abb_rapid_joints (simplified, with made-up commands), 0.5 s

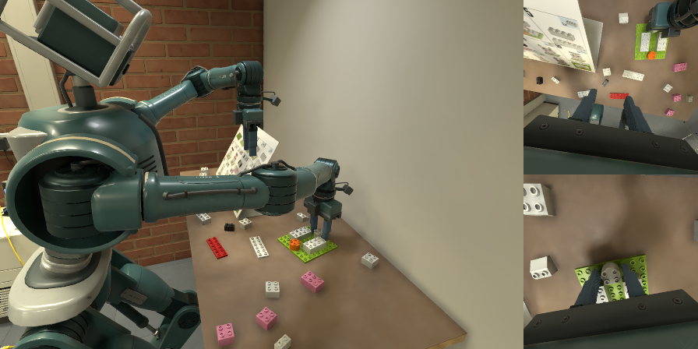R joints 84 0 -100 44 -87 79 -152, 582 -18 785, 0 0 -100, 27 -96 0, 40. L joints 113 33 -90 106 -67 97 -106, 397 102 1035, -1 0 -100, 0 -100 0, 49. Torso joints 315. Base. Camera 191 -659 1287, 28 88 -39, 95 -30 0
T_ROB_R: MoveAbsJ [83.7,-0.2,-100.2,43.6,-86.9,78.5,-151.7], v10, fine, tool0;
T_ROB_R: g_MoveTo 40.1;
T_ROB_L: MoveAbsJ [113.4,33.1,-89.7,105.6,-67.2,97.4,-105.9], v10, fine, tool0;
T_ROB_L: g_MoveTo 48.9;
Set_torso [314.8];
Set_base [0.0,0.0,0.0];

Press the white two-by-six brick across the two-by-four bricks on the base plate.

T_ROB_R: MoveAbsJ [89.4,8.3,-99.3,64.2,-86.4,81.4,-137.0], v200, fine, tool0;
T_ROB_R: g_MoveTo 48.1;
T_ROB_L: MoveAbsJ [112.1,45.6,-91.4,115.1,-69.6,96.6,-98.6], v150, fine, tool0;
Set_base [0.1,0.0,0.0];
